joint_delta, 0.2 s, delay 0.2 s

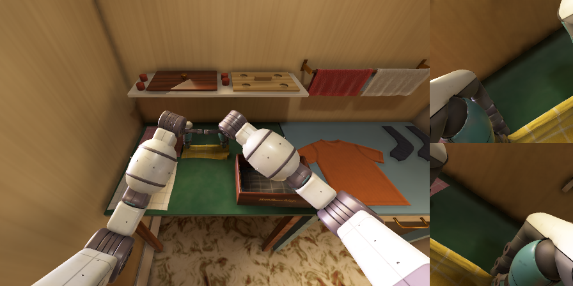R joints 61 24 -49 97 18 -81 48, 780 -47 73, 1 0 -100, 100 0 1, 0, tips 21 46 154, 31 61 155, 6 60 154. L joints 47 13 -20 99 8 -83 21, 783 136 72, 1 1 -100, -100 0 -1, 0, tips 20 -42 154, 26 -60 154, 6 -60 153. Torso joints 495. Base. Head 0 46. Camera 187 0 683, 70 0 -72, 0 -100 0

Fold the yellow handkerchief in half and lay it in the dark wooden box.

R499500500499499502500501t503530488i498482492m501493496 L499500500499500503500500t504470489i503517493m500506497 B500500500
